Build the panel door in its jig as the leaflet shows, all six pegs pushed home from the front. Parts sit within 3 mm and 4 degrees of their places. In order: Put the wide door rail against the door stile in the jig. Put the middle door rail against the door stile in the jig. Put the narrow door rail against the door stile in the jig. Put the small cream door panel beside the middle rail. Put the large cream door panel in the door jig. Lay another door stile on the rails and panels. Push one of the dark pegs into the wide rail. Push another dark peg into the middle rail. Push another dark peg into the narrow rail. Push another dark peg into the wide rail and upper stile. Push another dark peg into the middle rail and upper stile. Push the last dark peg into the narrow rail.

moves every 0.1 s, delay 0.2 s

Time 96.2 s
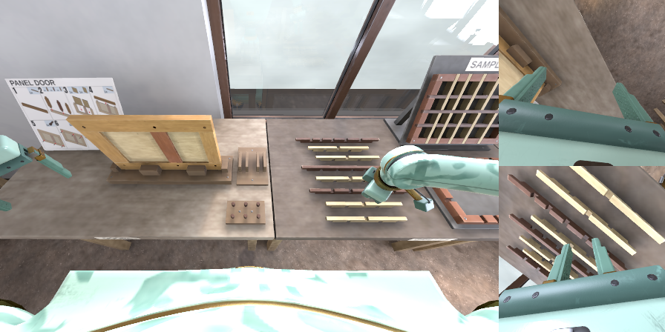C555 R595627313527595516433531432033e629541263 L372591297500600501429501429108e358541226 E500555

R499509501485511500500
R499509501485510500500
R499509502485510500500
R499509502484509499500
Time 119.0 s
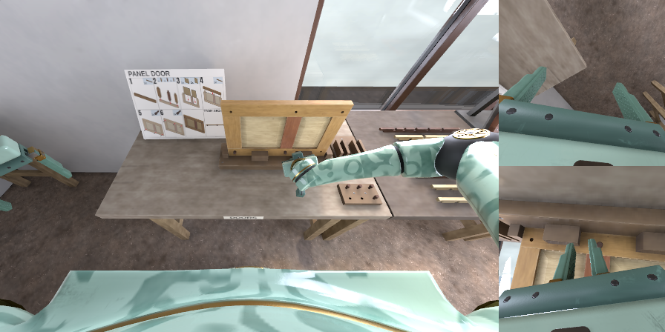C555 R547634350514571569405529490025e599555296 L372591297501600501429501429108e358541226 E500555

R538490481482498497500
R539491481482498497500
R540492481482498498504
R542494481481498498500
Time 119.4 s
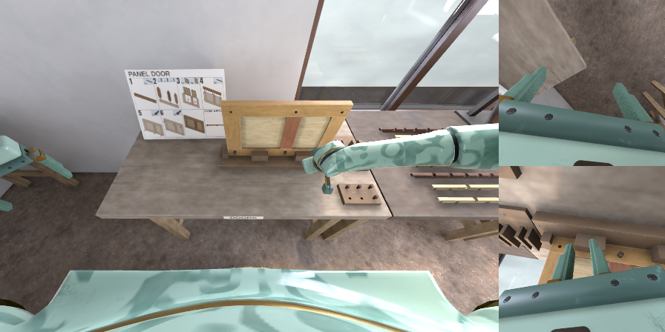C555 R562630342514586549406528478025e612544289 L372591297501600501429501429108e358541226 E500555

R542496482481498498500
R542497482482498497500
R541498482482498497500e512498484
R540500482482498498500
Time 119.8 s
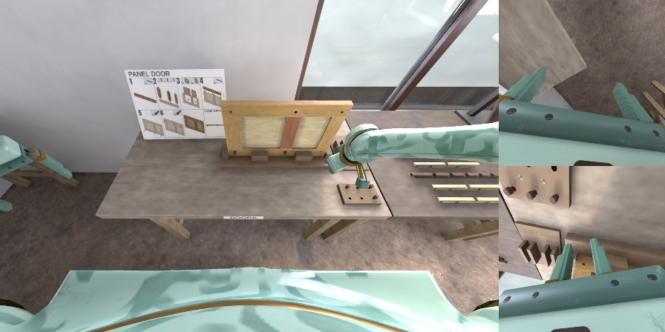C555 R580627334516596524408523468029e620538280 L372591297501600501429501429108e358541226 E500555

R540502482482498498503
R538503484482498497500
R535505485482498497500
R531508485482498497500
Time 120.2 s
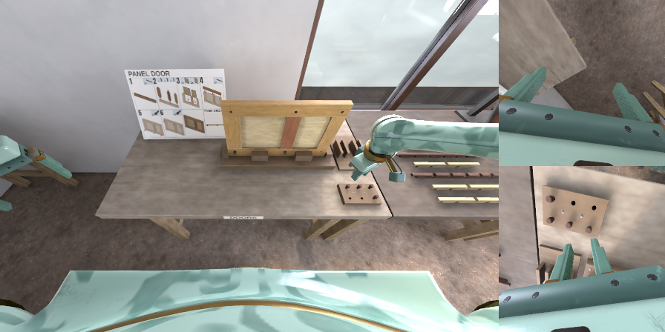C555 R598628325518598498410516459032e623538275 L372591297501600501429501429108e358541226 E500555

R528511486482498497500
R524513488483498497500e490513513
R520513490485498497500e489517514
R514511493488498498500e489512512
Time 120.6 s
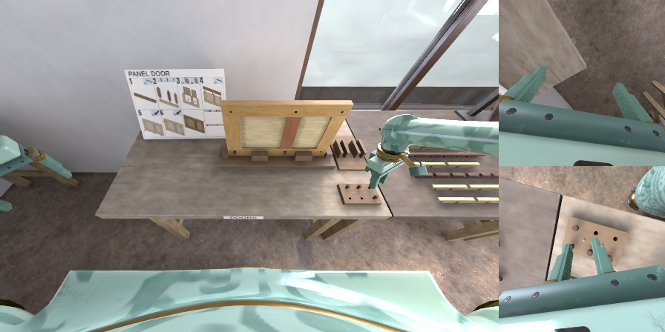C555 R612633318523592469412506453032e620542279 L372591297500600501429501429108e358541226 E500555

R509508495491499499500
R504504497
hold
hold
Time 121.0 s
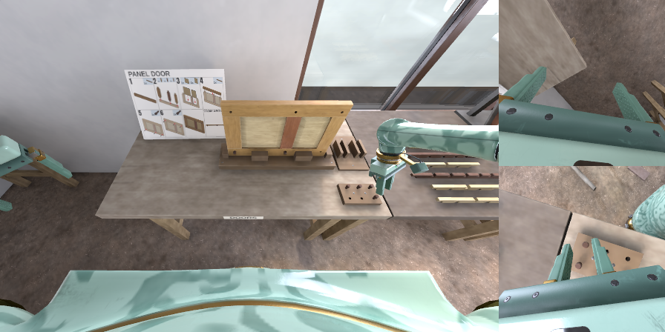C555 R617637316525587457413500451032e616546283 L372591297500600501429501429108e358541226 E500555

hold
R499507498
R498515496
R498518497
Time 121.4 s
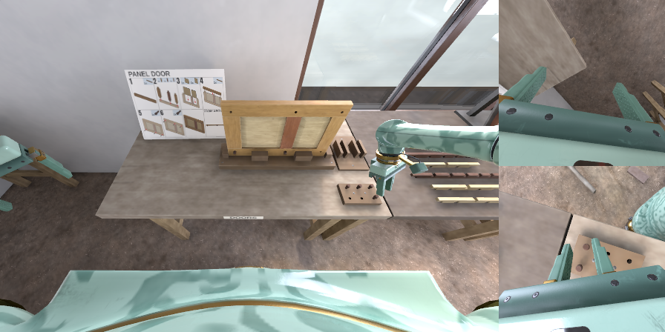C555 R617638316525587457413501451032e616547284 L372591297501600501429501429108e358541226 E500555

R499516499
R500511499
R500506500500500500468
R500503500
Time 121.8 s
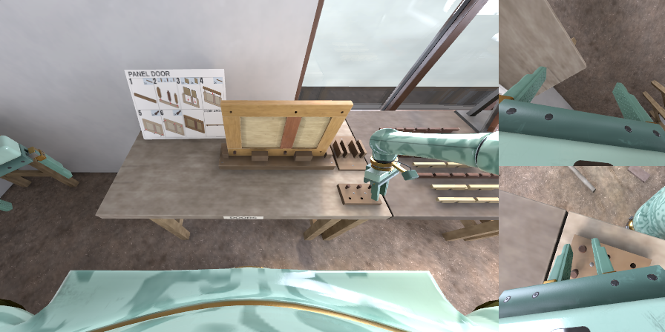C555 R616645315525587457413501451032e614551285 L372591297500600501429501429108e358541226 E500555

hold
hold
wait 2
R501488500
R500475500502500500500
